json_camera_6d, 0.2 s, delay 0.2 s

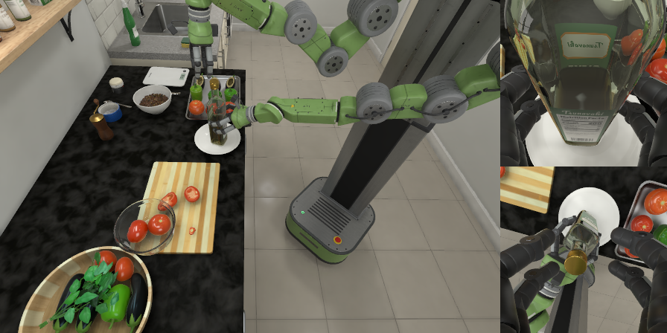R -160 -320 815, -11 67 73, -30 -73 62, 51, tips 18 -34 147, 18 34 147, -18 34 147, -18 -34 147. L -131 -184 986, -87 5 50, 30 -74 60, 54, tips 18 35 146, 18 -35 146, -18 -35 146, -18 36 146. Camera 791, 4 -62 -79
{"right": {"position": [-0.160, -0.320, 0.815], "rotation": [-0.947, 0.155, -0.281, -0.302, -0.726, 0.618], "gripper": 0.051, "thumb": [0.018, -0.034, 0.147], "index": [0.018, 0.034, 0.147], "middle": [-0.018, 0.034, 0.147], "ring": [-0.018, -0.034, 0.147]}, "left": {"position": [-0.131, -0.184, 0.986], "rotation": [-0.396, -0.671, -0.627, 0.305, -0.740, 0.599], "gripper": 0.054, "thumb": [0.018, 0.035, 0.146], "index": [0.018, -0.035, 0.146], "middle": [-0.018, -0.035, 0.146], "ring": [-0.018, 0.036, 0.146]}}

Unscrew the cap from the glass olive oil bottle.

{"right": {"position": [-0.149, -0.311, 0.817], "rotation": [-0.991, 0.076, -0.112, -0.129, -0.782, 0.610], "gripper": 0.051, "thumb": [0.018, -0.034, 0.147], "index": [0.018, 0.034, 0.146], "middle": [-0.018, 0.034, 0.146], "ring": [-0.018, -0.034, 0.146]}, "left": {"position": [-0.131, -0.185, 0.985], "rotation": [-0.396, -0.671, -0.627, 0.305, -0.740, 0.599], "gripper": 0.040, "thumb": [0.018, 0.008, 0.137], "index": [0.018, 0.004, 0.132], "middle": [-0.018, 0.004, 0.131], "ring": [-0.018, -0.004, 0.132]}}
